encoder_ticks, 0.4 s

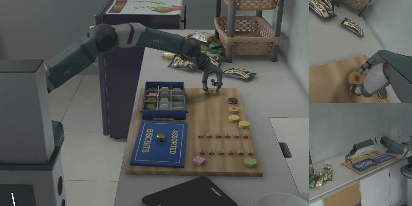R joints 63 52 58 33 -1, 415 -662 36, -1 -1 -100, 47 -88 0, 20, tips 15 23 124, 15 72 125, 6 43 72. Torso joints 535. Base. Camera -1228 -470 783, 90 3 -44, 2 -100 -1
2763,2643,2706,2420,2031,20,15,23,124,15,72,125,6,43,72,535,0,0,2048

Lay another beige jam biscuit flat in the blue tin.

2769,2563,2751,2455,2029,15,15,26,124,15,69,125,6,43,70,535,0,0,2048
